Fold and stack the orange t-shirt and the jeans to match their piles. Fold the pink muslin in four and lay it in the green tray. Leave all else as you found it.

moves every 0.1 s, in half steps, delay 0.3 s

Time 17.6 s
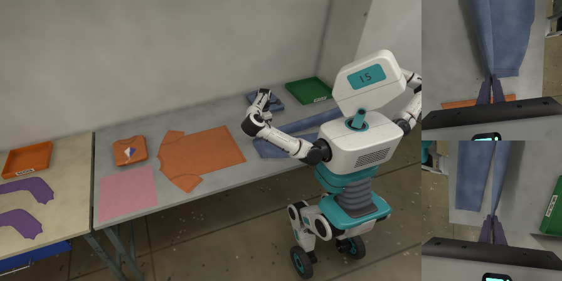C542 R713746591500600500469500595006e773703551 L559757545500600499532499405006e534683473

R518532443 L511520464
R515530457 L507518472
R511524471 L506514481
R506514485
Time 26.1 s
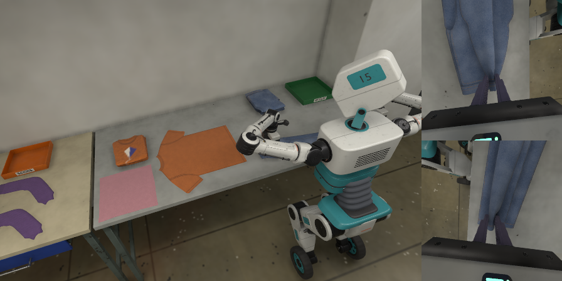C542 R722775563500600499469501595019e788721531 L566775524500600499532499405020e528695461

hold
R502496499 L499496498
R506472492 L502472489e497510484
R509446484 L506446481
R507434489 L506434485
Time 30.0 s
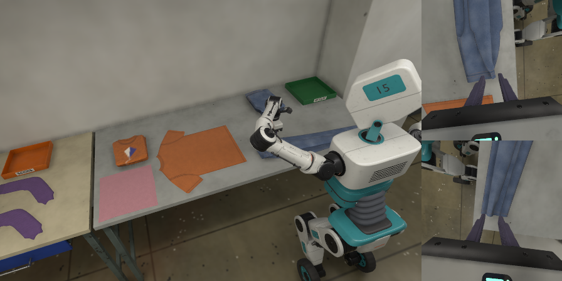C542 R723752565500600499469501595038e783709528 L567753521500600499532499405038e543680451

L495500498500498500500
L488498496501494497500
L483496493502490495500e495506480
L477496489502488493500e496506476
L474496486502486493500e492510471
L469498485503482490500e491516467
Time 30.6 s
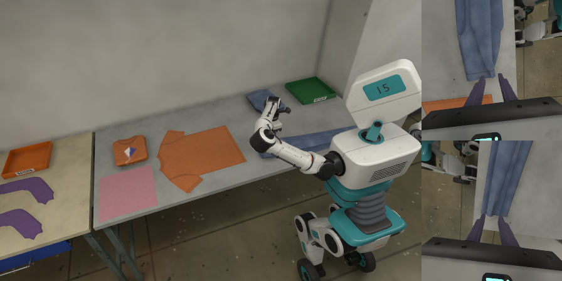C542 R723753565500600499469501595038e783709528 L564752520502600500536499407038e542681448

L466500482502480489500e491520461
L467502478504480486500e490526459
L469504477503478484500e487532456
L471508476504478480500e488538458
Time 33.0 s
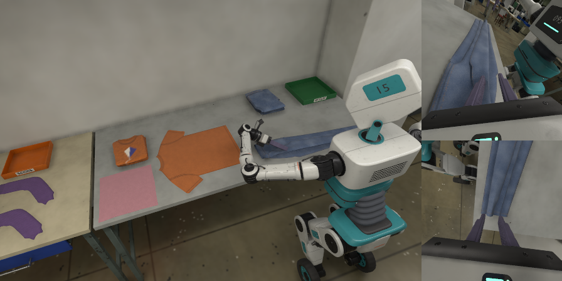C542 R723752565500600499469501595038e783709528 L594770528586548485518443420038e534740463

L511506509490528527500e527448579
L500504513491524530500e530446570
L489502517494522532500e534446562
L482500521497518533500e535440558
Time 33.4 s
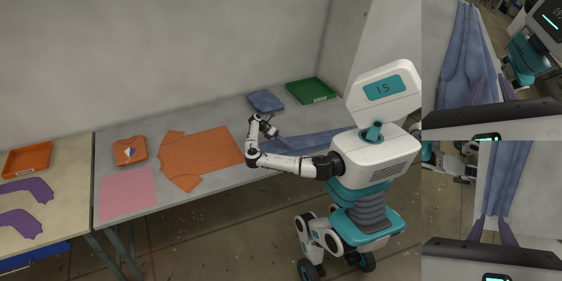C542 R723753565500600499469501595038e783709528 L601771530573557462509438422038e539732481

L477496525498516532500e538434548
L474492528501514534500e540438543
L472486531503510533500e540442535
L472482529504508530500e538446531
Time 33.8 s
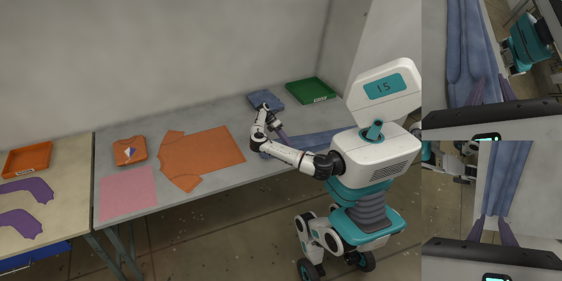C542 R723753565500600499469501595038e784708528 L598771534554569452512437423038e545722491

L471482527505506526500e533454522
L472482524506506523500e529460516
L476482521505504521500e528462514
L479482518504504518500e525468511
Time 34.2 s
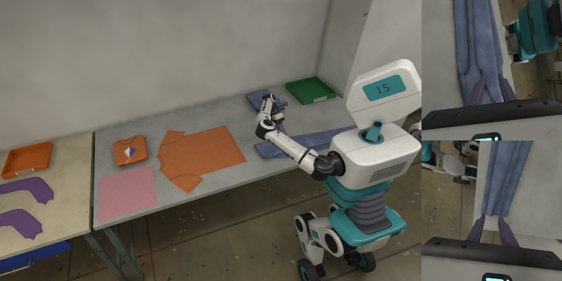C542 R723752565500600499469501595038e783709528 L592768540533580450520442421038e554709500

L484484514503502514500e520476508
L487488511503502509500e515482506
L494494506502502506500
hold
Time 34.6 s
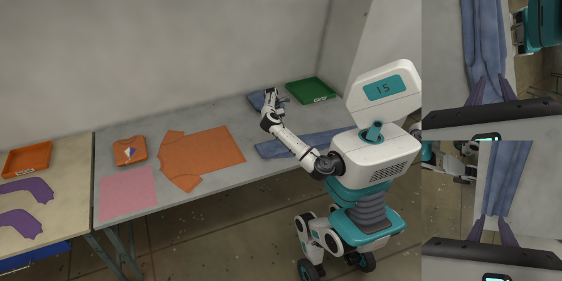C542 R723752565500600499469501595038e783709528 L586764544519585452526448418038e560702503

hold
R500512500500500500503 L502514495498500501497
R502526499500500500508 L504530488497500499495
R503540497 L506540481497498499500
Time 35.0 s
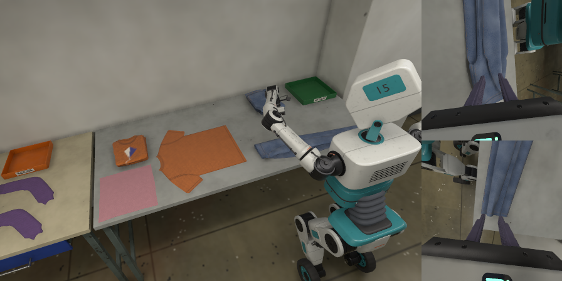C542 R723752565500600499469501595038e783709528 L585763546516587452527450418038e562699504

R503548497503500501507 L509542478496498499494
R503550497 L511538475495500498500
R501550497 L510530473495500498500
R499550498 L509520471493500498500
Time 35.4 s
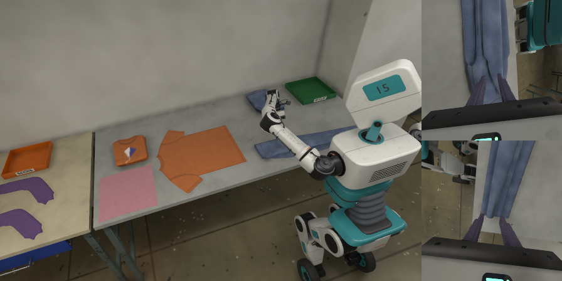C542 R723759564500600499469501595050e784711527 L586769543516586451527448419030e560701503

R500550500 L509512470493500498500
R501540502 L510504473495500498500
R500526500 L509498478
R500512500 L504498488
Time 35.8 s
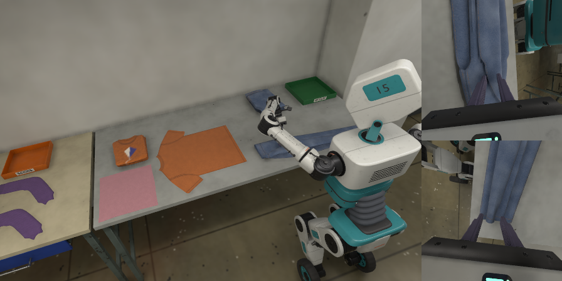C542 R723772564500600500469500595050e787716525 L589775536517583446526444422030e557705501

R500504500 L501500496
R500500500
hold
L500498500500500500503
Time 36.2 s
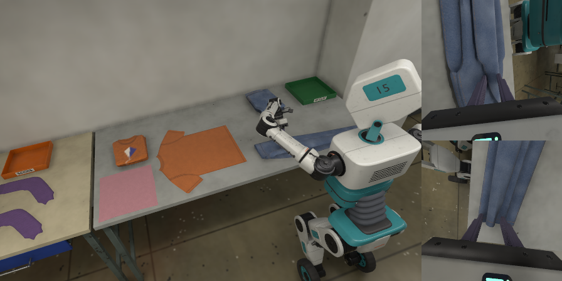C542 R723775564500600500469500595050e787716525 L590775533518582446526443422030e555704499

L500490506505500502500e503482497
L503482514512500504505
L505474521516500505500
L507474525521500505506
L512482521522500507500
L518494515522500509500
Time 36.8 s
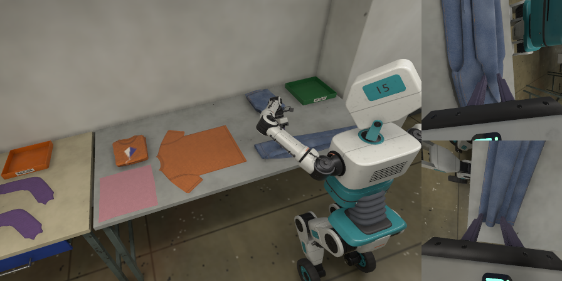C542 R723775564500600500469500595050e787716525 L590773534517584449527446420030e555701499

L524500513523500507500
L526500514523500507500
L530502513523500507500
L532502512522500507500
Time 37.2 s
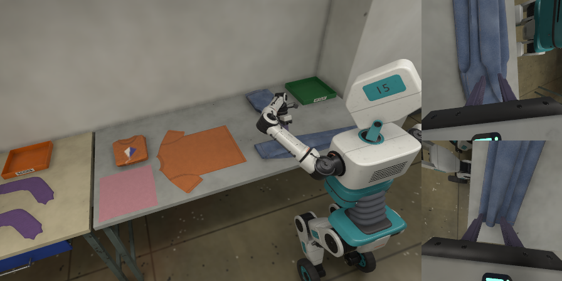C542 R723775564500600500469500595050e787716525 L593770539512592463529461413036e554696496

L530500513522500507500
L529502511521500505500
L524514509519500506500
L519526506516500505500e503490497
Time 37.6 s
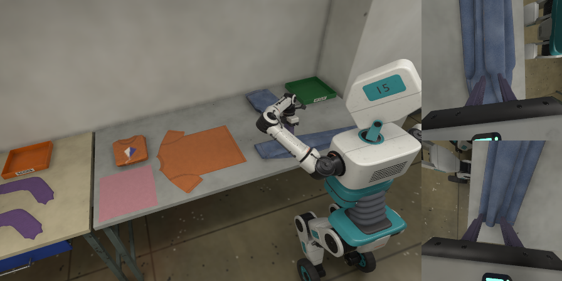C542 R723775564500600500469500595050e787716525 L599770541506598480531479407036e554692493

L514534504511500502500
L507534502
L503522501502500499500
hold
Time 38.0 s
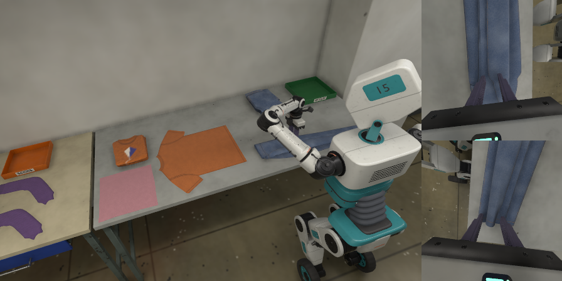C542 R723775564500600500469500595050e787716525 L604773543501600494532494405036e555689492

hold
hold
L500502500
L500504500
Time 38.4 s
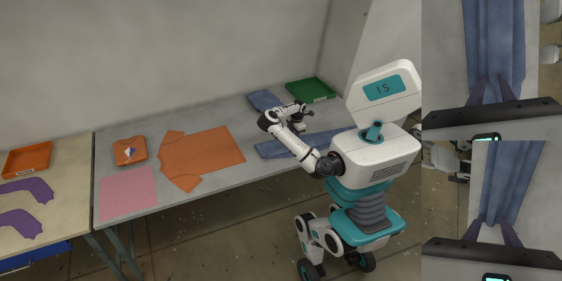C542 R723775564500600500469500595050e787716525 L605778544501600497532497405036e555691493

L500504500
L502504499
L502504499
L500504500
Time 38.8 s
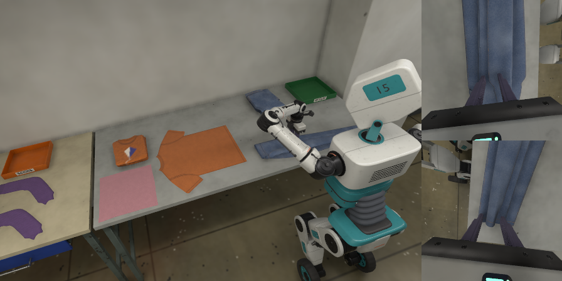C542 R723775564500600500469500595050e787716525 L605778544501600497532497405036e555691493

L500504500
hold
hold
L500500500
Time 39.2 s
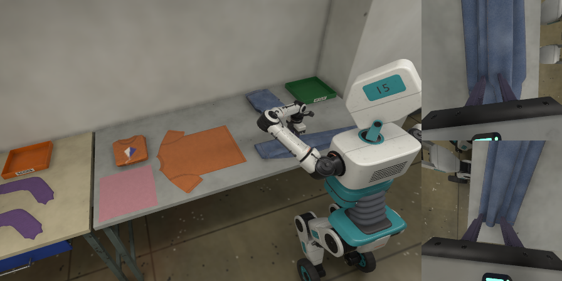C542 R723775564500600500469500595050e787716525 L606779544501600497532497405036e555691493

R500500500500500500492 L500500500500500500494
L501500497
R500500500500500500483 L501500496500500500490
L501500496500500500490
R500500500500500500475 L502502495500500500490
L502502495500500500492
R500500500500500500492 L501500496500500500490
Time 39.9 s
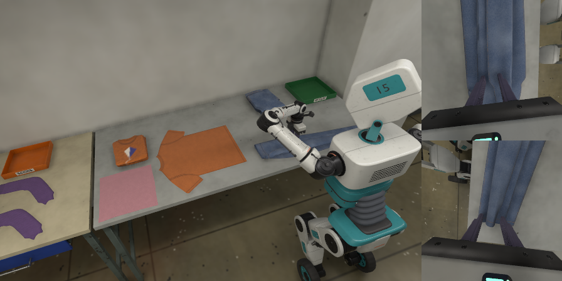C542 R723775564500600500469500595045e787716525 L606779543501600497532497405027e555691493

L501500496500500500494
R500500500500500500491 L502500495500500500492
L502502495
R500500500500500500495 L500502494500500500495
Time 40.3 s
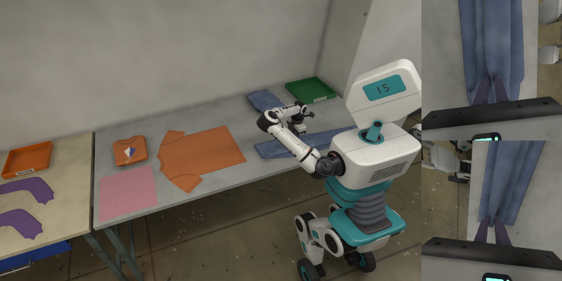C542 R723775564500600500469500595017e787716524 L606779542501600497532497405012e554691492

R500500500500500500495 L500502494500500500495
L501500496
L501500497
hold
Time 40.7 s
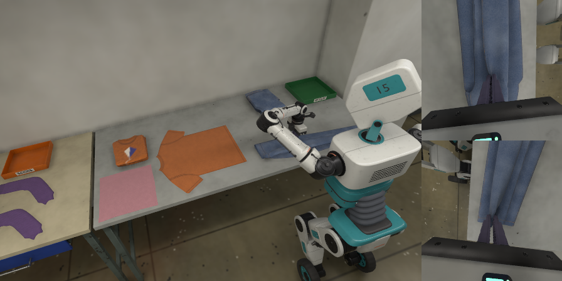C542 R723775564500600500469500595008e787716524 L606779541501600497531497405003e554691492

hold
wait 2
R499492503 L501488496
R498482505 L502472493503500501500
R498470511 L502454495505500502500
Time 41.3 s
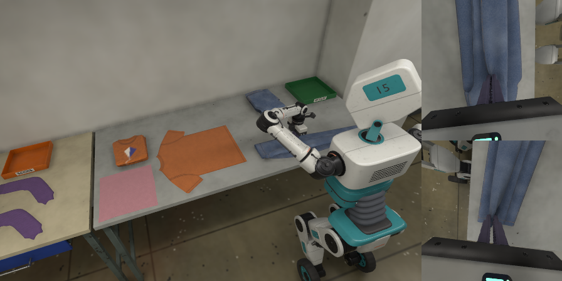C542 R723775564500600500469500595008e787716524 L607779540501600497532497405003e554691492

R495464516 L501442497
R491462524 L498438501503500501500
R491464529 L498442505e508474487
R492472526e481480519 L498454507
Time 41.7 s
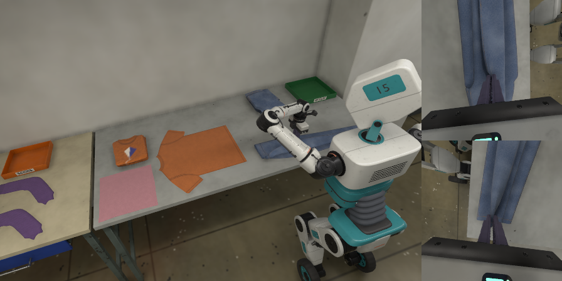C542 R723770566500600500469500595007e786715526 L607771539500600499531499405003e554688490

R495482521 L498468507
R496490512 L498484505
R499496504
hold
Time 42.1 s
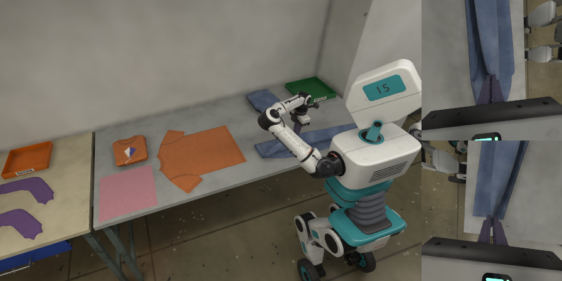C542 R721763572500600500469500595007e782711531 L606759540500600500531500405003e555683486

hold
hold
R499498503 L498490505
R496496508 L496476512
R496496512 L492466520
